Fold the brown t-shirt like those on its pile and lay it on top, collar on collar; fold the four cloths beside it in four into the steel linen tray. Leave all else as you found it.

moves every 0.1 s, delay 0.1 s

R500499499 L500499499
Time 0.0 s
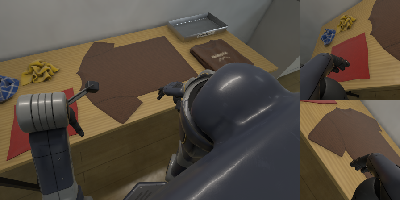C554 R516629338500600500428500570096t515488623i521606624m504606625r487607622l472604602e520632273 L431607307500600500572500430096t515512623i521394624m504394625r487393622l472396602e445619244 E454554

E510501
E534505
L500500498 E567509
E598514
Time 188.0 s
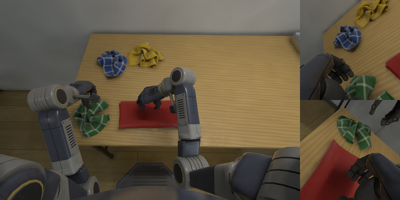C560 R494651326500600500400500501038t515520624i521574625m504574625r488574621l472576609e526626259 L434633327500600500497500400040t515481624i521426625m504426625r488425621l473423609e444630243 E500560

R499500500500498500500
L501499499500500500500
L501499499
R500500499
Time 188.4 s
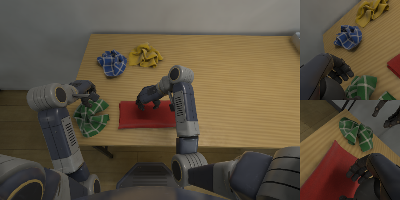C560 R494651327500600500400500499038t515520624i521574625m504574625r488574621l472576609e525626260 L433633327500600500497500400040t515481624i521426625m504426625r488425621l473423609e444630244 E500560

R500500499
hold
L501499499
hold
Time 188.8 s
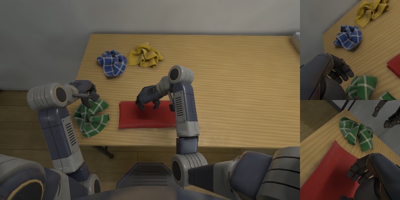C560 R493651326500600500400500499038t515520624i521574625m504574625r488574621l472576609e525626260 L434633327500600500497500400040t515481624i521426625m504426625r488425621l473423609e444630244 E500560

hold
R501500499
R501502498
R500505498
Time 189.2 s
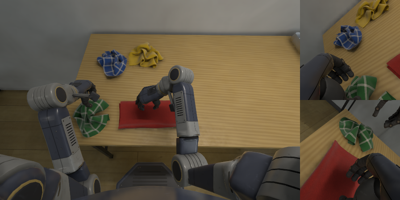C560 R494652326500600500400500499038t515520624i521574625m504574625r488574621l472576609e526626259 L434633327500600500497500400040t515481624i521426625m504426625r488425621l473423609e444630244 E500560

R500509497
R501512496
R501514496
R501515497
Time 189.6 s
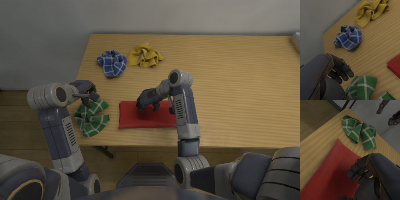C560 R494657325500600500400500499038t515520624i521574625m504574625r488574621l472576609e528627257 L434633328500600500497500400040t515481624i521426625m504426625r488425621l473423609e444630244 E500560

R500515498
R500515498
R501514499
R501513499
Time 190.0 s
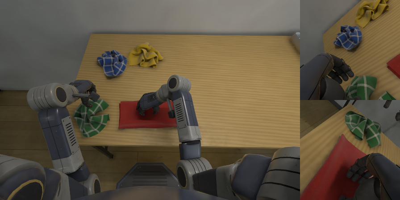C560 R493663325500600500400500499038t515520624i521574625m504574625r488574621l472576609e529627256 L434633328500600500497500400040t515481624i521426625m504426625r488425621l473423609e444630244 E500560

R501510499
R501507499
R501507499
Rt500501500r500498500l500498500
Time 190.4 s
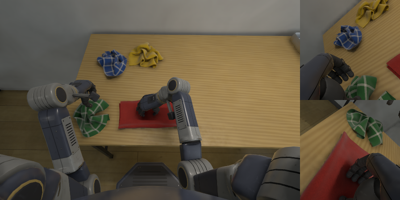C560 R493665326500600500400500499038t515519624i521573625m504573625r488574621l472576609e530628256 L434633328500600500497500400040t515481624i521426625m504426625r488425621l473423609e444630244 E500560

Rt500506499i500499500r500495500l500495500
Rt501510499i500497500m500499500
Rt501515498i500494500m500498500
R502506499t502525493i500488498m500494499 L500499499
